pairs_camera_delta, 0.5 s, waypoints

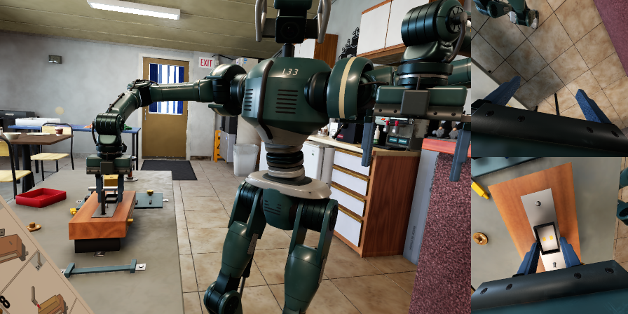R -358 116 810, -6 98 17, 97 2 24, 41. L 272 13 447, -6 98 17, 79 16 -60, 110. Base. Camera 373, 7 -98 -17

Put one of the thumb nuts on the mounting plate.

R: position x=+0 y=-9 z=-2 rotation rx=+0.2 ry=+0.0 rz=+0.0 grip=+9 | L: position x=+0 y=+0 z=+0 | base forward=+0 left=+0 turn_left=+0.0
